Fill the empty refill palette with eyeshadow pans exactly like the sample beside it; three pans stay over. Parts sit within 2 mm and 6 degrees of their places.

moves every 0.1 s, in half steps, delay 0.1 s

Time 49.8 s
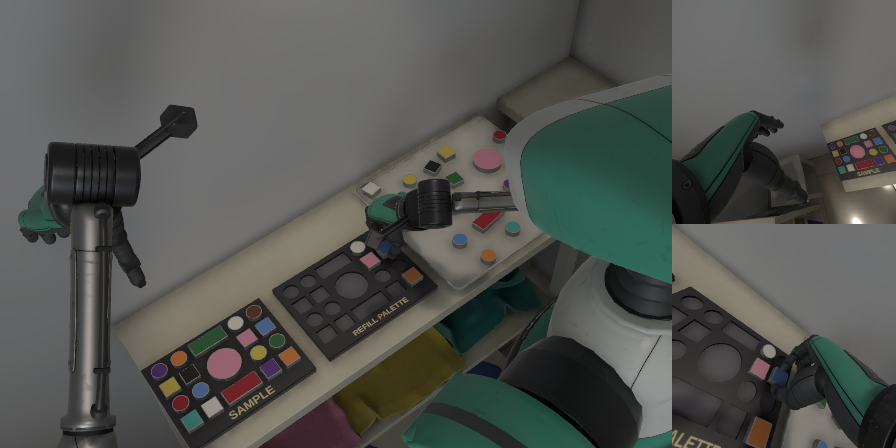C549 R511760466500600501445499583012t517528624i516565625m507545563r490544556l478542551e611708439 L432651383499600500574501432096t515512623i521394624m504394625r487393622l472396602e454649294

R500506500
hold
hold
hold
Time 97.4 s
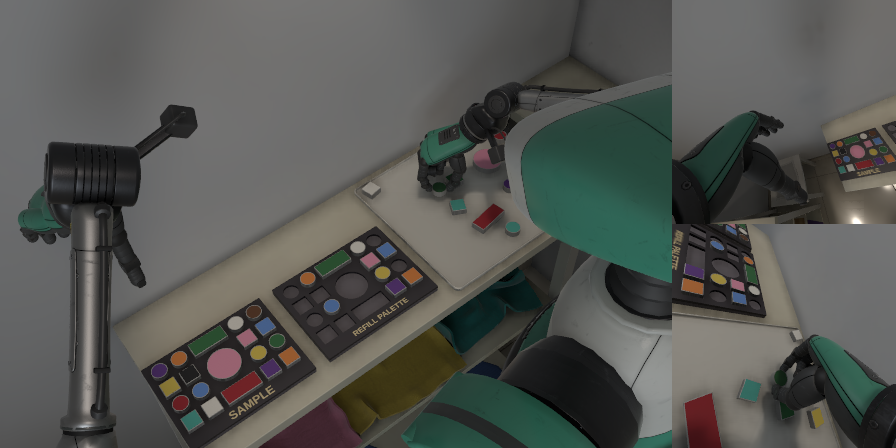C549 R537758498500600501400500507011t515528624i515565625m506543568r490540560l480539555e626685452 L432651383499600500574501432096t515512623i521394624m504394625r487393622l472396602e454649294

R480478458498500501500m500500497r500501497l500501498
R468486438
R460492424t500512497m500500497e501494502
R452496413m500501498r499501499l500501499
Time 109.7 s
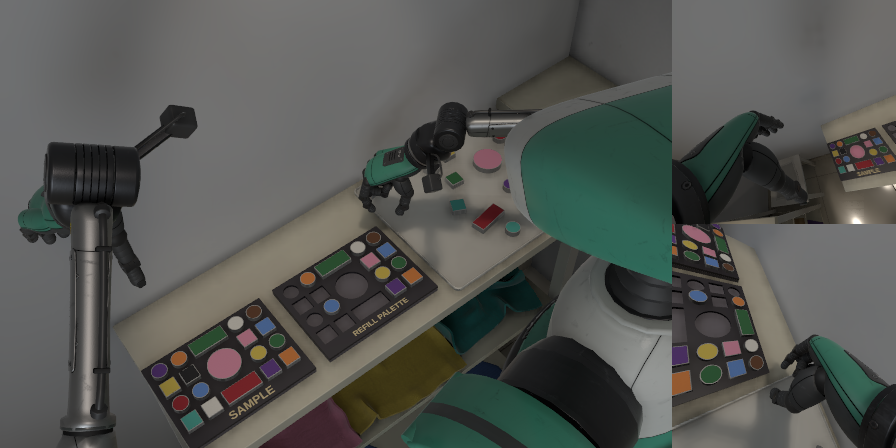C549 R513753484499600501403499523021t515522624i515572625m507544572r490539562l479539558e616688454 L432651383499600500574501432096t515512623i521394624m504394625r487393622l472396602e454649294

R554500578500522500500r500500502l500500501e521478505
R554500578500522500500r500500502
R553498575500524500500r500501501
R550502571500524500500r500501501
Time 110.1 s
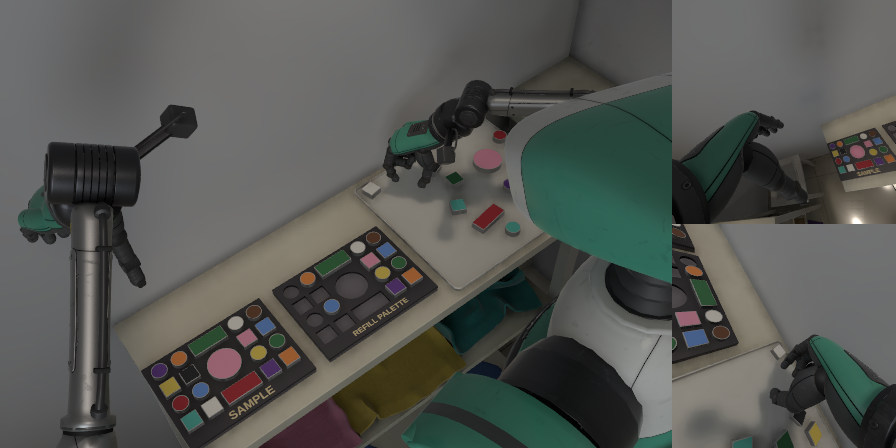C549 R525753501500600500408500539020t515522624i515572625m506543574r490539565l479539559e620684455 L432651383499600500574501432096t515512623i521394624m504394625r487393622l472396602e454649294

R542506560502522500500
R534512546502520499500
R521518530500514498500
R509520515500508500500
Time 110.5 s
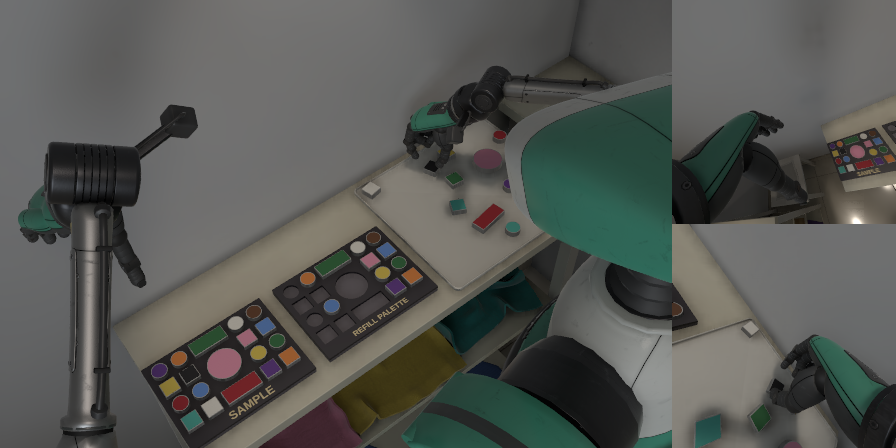C549 R534755514500600501416499554020t515522624i515572625m506543574r490540566l479539559e622684455 L432651383499600500574501432096t515512623i521394624m504394625r487393622l472396602e454649294

R503514505
hold
hold
hold
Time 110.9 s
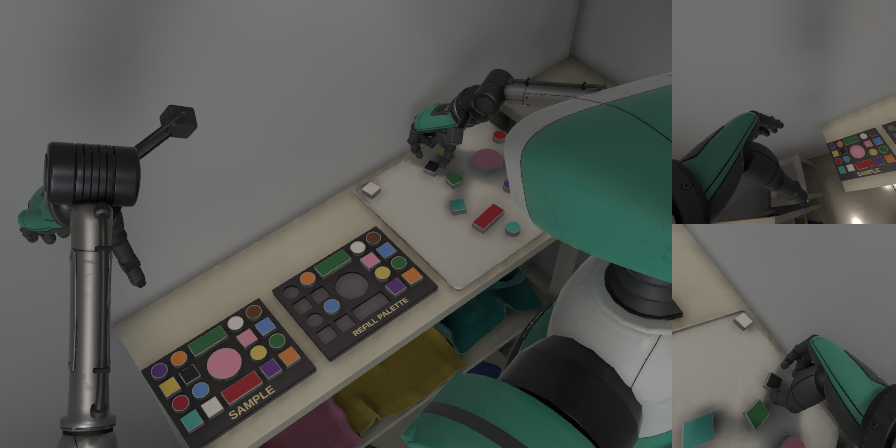C549 R535758516500600501418500557020t515522624i515572625m506543574r490540566l479539559e621685455 L432651383499600500574501432096t515512623i521394624m504394625r487393622l472396602e454649294

hold
R502510500500502500500
R504522499
R502522499500502500500
R502516500t500503500i500498500
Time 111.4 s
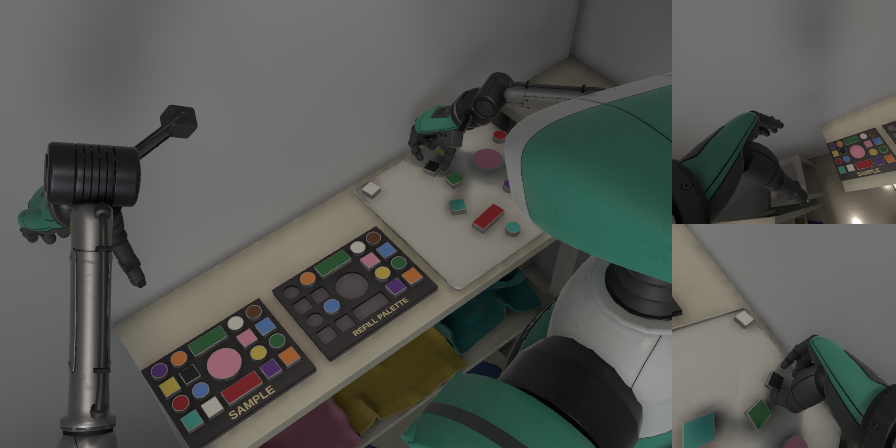C549 R536760516500600501418500558020t515522624i515572625m506543574r490540566l479539559e621686454 L432651383499600500574501432096t515512623i521394624m504394625r487393622l472396602e454649294

R500510500i500497500
R500506500t500508499i500493499m500500498r500500498l500500498
Rt500501500i499500500m500501500r500500501l501500500
Rt500505499i500496499m500500499r499500500
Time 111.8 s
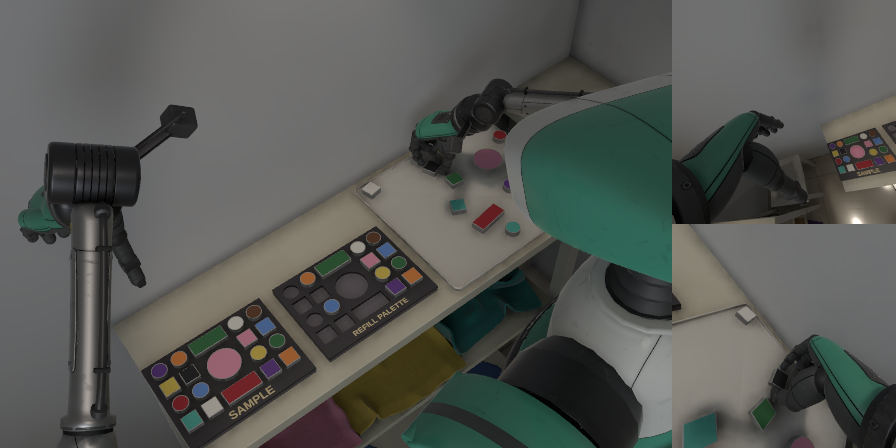C549 R536762516500600501419500558016t515525624i516569625m506543574r490540565l479539559e620687454 L432651383499600500574501432096t515512623i521394624m504394625r487393622l472396602e454649294

Rt499500500i499500500m500500501r500500501l500500501
Rt500504499i500495499m500500499r500500499l500500499
Rt500508498i501491498m500500497r500500497l500500497
Rt501510498i502490498
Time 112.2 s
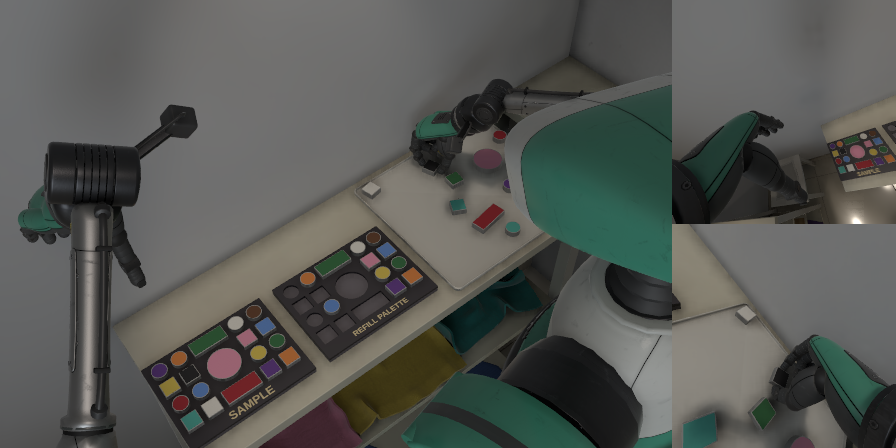C549 R536763516500600501419500558013t515528624i515568625m506543573r490540566l479539559e620687454 L432651383499600500574501432096t515512623i521394624m504394625r487393622l472396602e454649294

R500498500i501490498m500500497r500500497
R500490500t501510498m500500497r500500497l501501498
R500480498i501490498m500500497l501501498
R499472498500496500500m500500497r500500497l501501498
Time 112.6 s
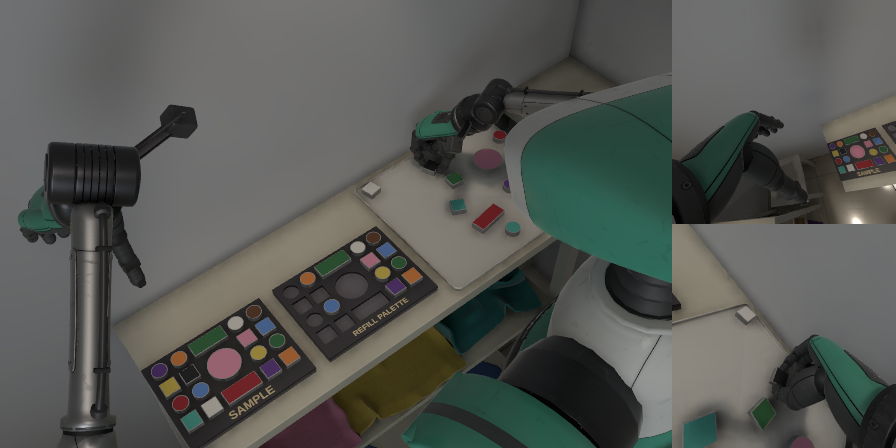C549 R536762516500600501419500558011t515529624i515566625m506543569r490540562l479539556e620687454 L432651383499600500574501432096t515512623i521394624m504394625r487393622l472396602e454649294

R496468493500492500500m500500497r500500497l500500498
R485472480500484500500
R472480464500474500500m500500497r500501498l500500498
R458486446500468500500
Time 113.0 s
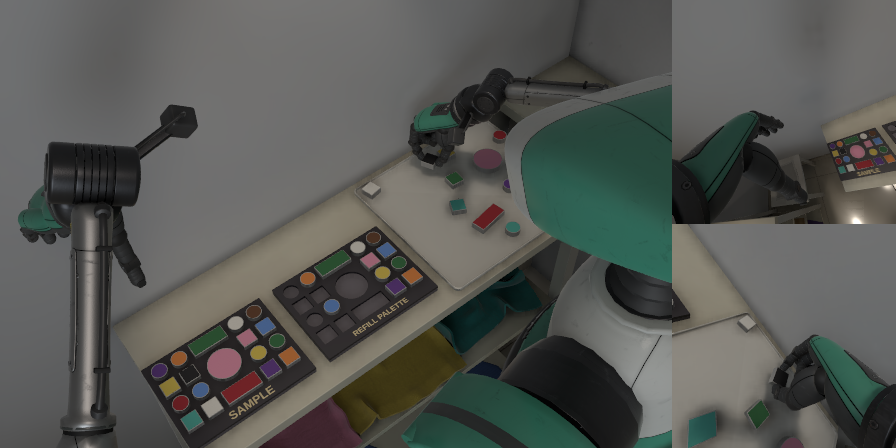C549 R534756514500600501415499553011t515529624i516566625m506543566r490540559l479540553e622684455 L432651383499600500574501432096t515512623i521394624m504394625r487393622l472396602e454649294

R449492433500466500500
R441496425498464500500m500501499r500501499l500501499
R438498420498464500500
R438498418500464500500e468510502
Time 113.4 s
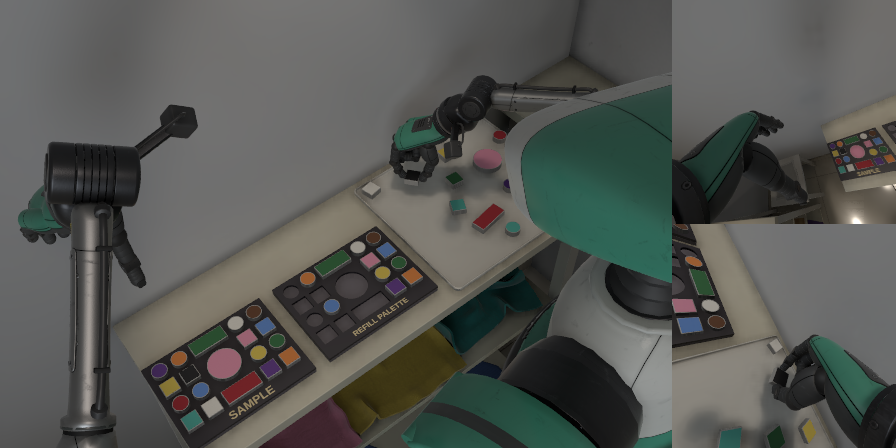C549 R524754500500600501405500530011t515529624i516566625m506543563r490541557l479540552e619686455 L432651383499600500574501432096t515512623i521394624m504394625r487393622l472396602e454649294

R438500418500464500500m500501499r499501499l500501499
R436498420500466502500
R436500418498466501500
R438498420500466500500
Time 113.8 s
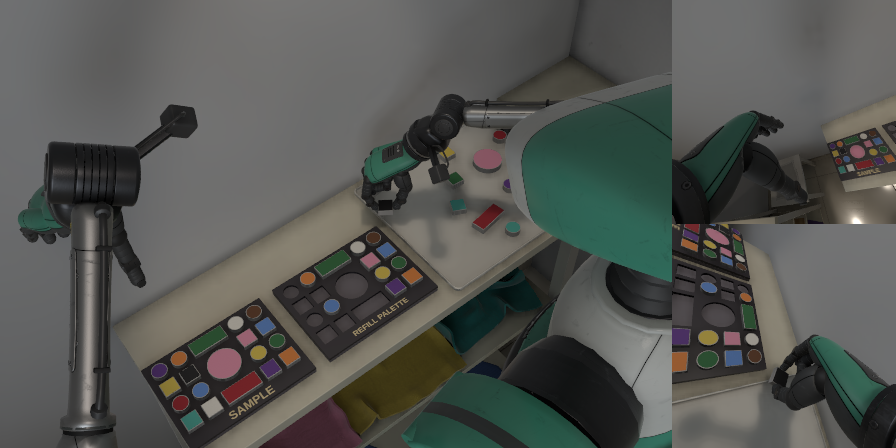C549 R510754483500600501400500504012t515529624i516566625m506545562r490542556l478542551e611689455 L432651383499600500574501432096t515512623i521394624m504394625r487393622l472396602e454648294

R438500420500464500500
R436500420500464500500
R438500420500466500500
R439498423500466500500
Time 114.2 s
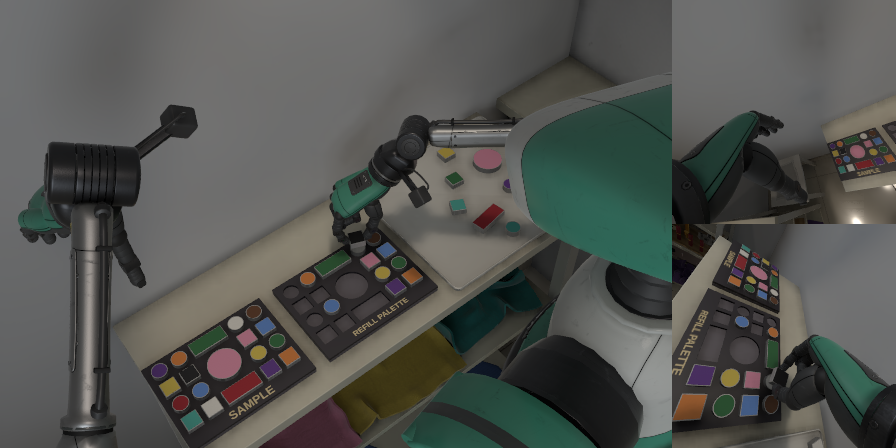C549 R496754465500600501403500477012t515529624i516566625m506545562r490542556l478542551e600693453 L432651383499600500574501432096t515512623i521394624m504394625r487393622l472396602e454648294

R443500425500466500500
R452504436500468500500
R463510451500470500500e450502487
R477518469500478502500e463502491
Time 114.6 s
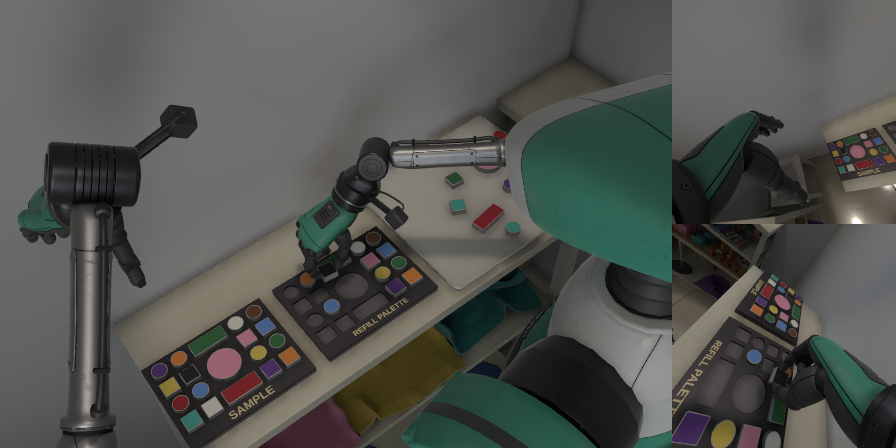C549 R484755450500600501412500453012t515529624i516566625m506545562r490542556l478542551e586696450 L432651383499600500574501432096t515512623i521394624m504394625r487393622l472396602e454648294

R487520484500486502500
R495512495
R500504500
hold
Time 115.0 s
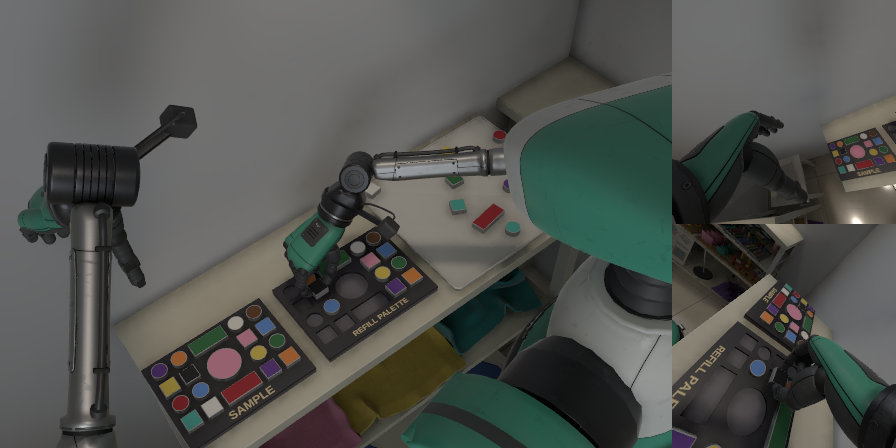C549 R481758445499600500418499443012t515529624i516566625m506545562r490542556l478542551e580696448 L432651383499600500574501432096t515512623i521394624m504394625r487393622l472396602e454649294

hold
hold
R502506499500502500500
R505512497500504500500t502510497i501490497r500501499
R505512497
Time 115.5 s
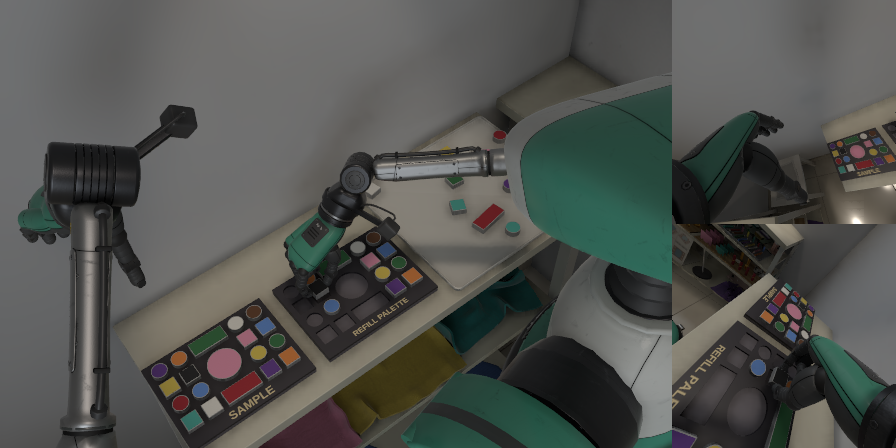C549 R481759445499600500417499444012t515529624i516566625m506545562r490542556l478542551e581696448 L432651383499600500574501432096t515512623i521394624m504394625r487393622l472396602e454649294

R502510499
hold
hold
hold
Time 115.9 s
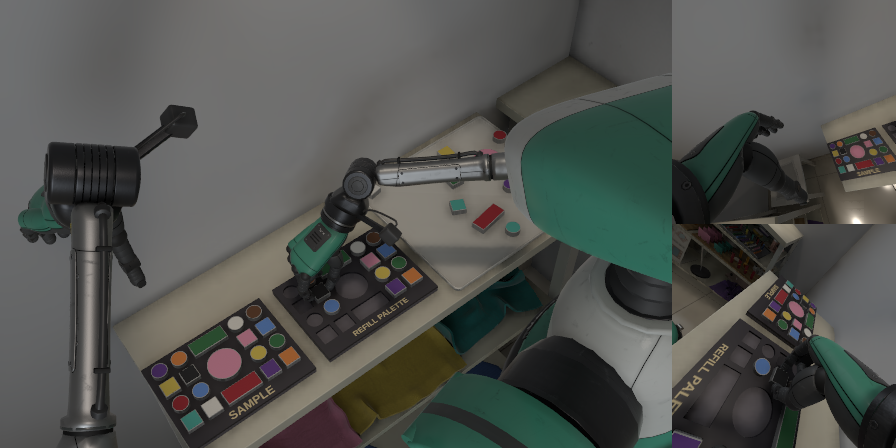C549 R481761445499600500417499445012t516529624i515566625m506545562r490543555l478542551e581697447 L432651383499600500574501432096t515512623i521394624m504394625r487393622l472396602e454649294

hold
hold
R500498500500496500500
R500498500500492500500
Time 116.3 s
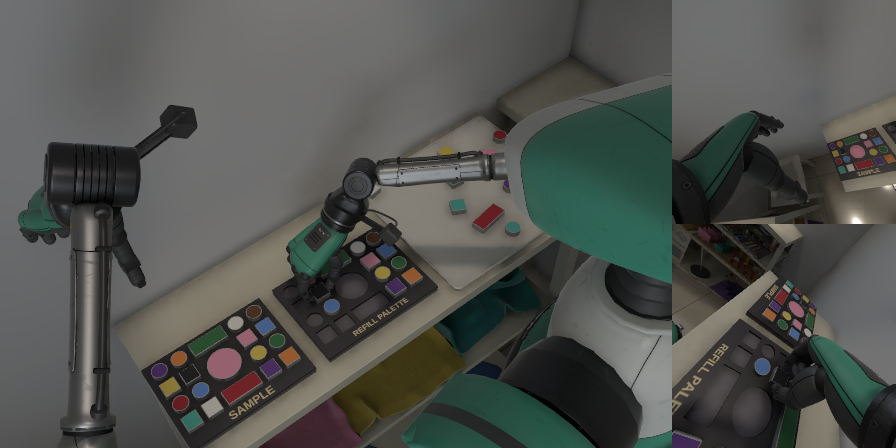C549 R481761445499600500417499444011t516529624i515566625m506545562r490543555l478542551e581697447 L432651383499600500574501432096t515512623i521394624m504394625r487393622l472396602e454649294

R500498498
hold
hold
R502502499
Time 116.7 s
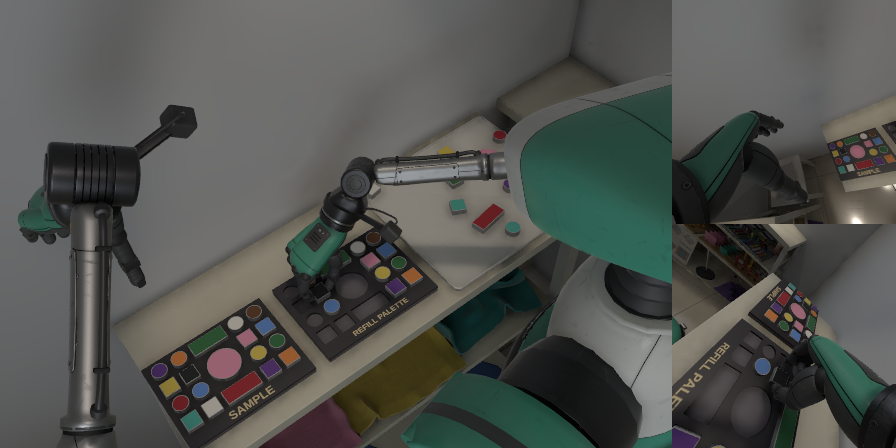C549 R481761445499600500419499442012t516529624i515566625m506545562r490543555l478542551e581697447 L432651383499600500574501432096t515512623i521394624m504394625r487393622l472396602e454649294

hold
hold
R500500500
hold
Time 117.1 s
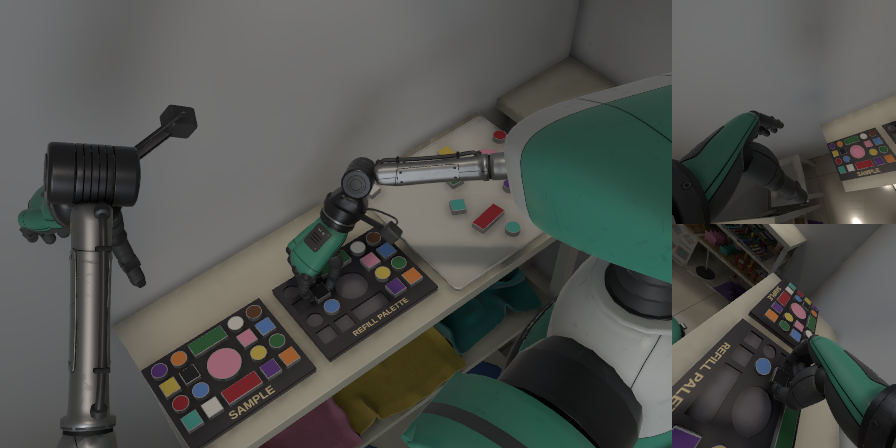C549 R481761445499600500419499442012t516529624i515566625m506545562r490543555l478542551e581697447 L432651383499600500574501432096t515512623i521394624m504394625r487393622l472396602e454649294

hold
Rt500505499i501495499
R500498500t500501500i500500501
Rt500499500i500501500
R500496500t500498500i500501500
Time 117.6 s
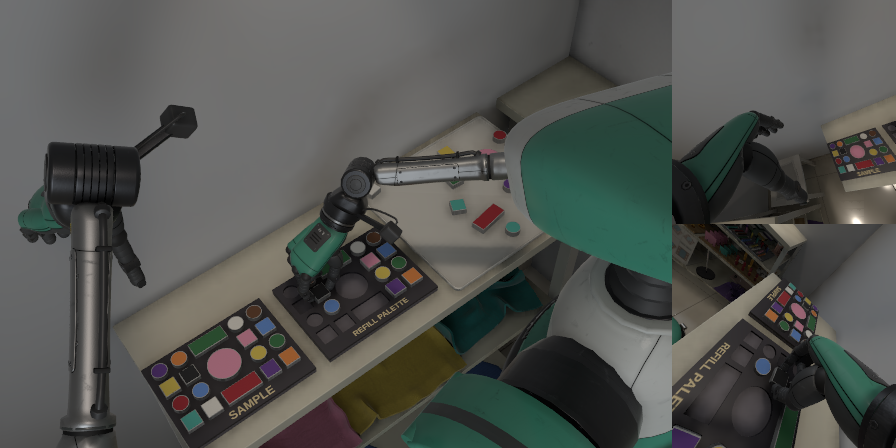C549 R481761445499600500419499442013t516528624i515567626m506545562r490543555l478542551e581697447 L432651383499600500574501432096t515512623i521394624m504394625r487393622l472396602e454649294

R500490500i500501499
R500482500
R501476502
R504472507502498500500t500497500i500503500m500499503r500499502l500499501
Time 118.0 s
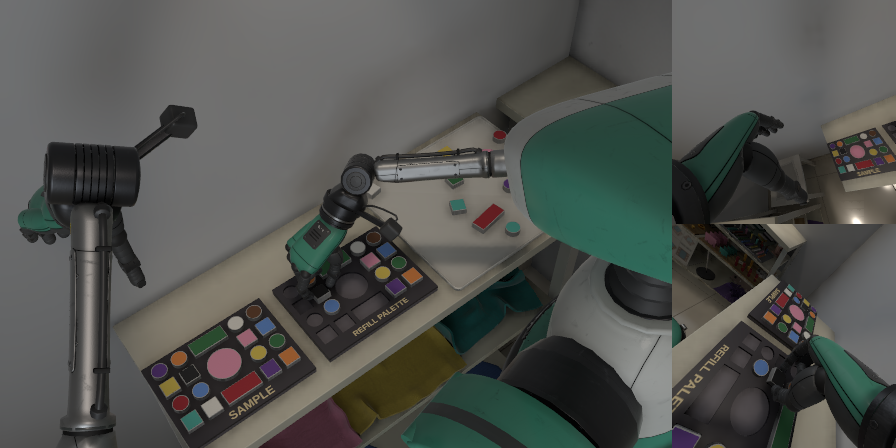C549 R481758445499600500419499442015t515527624i515568625m506545562r490543555l478542551e581697447 L432651383499600500574501432096t515512623i521394624m504394625r487393622l472396602e454649294

R511474523505496503500t500496500m500499506r500498506l501497503
R517482539507494504500r500499504l500499504
R524490558509494506500m500500506r500498504l500499503
R531494574511494507500m500500506r500499505l501499506
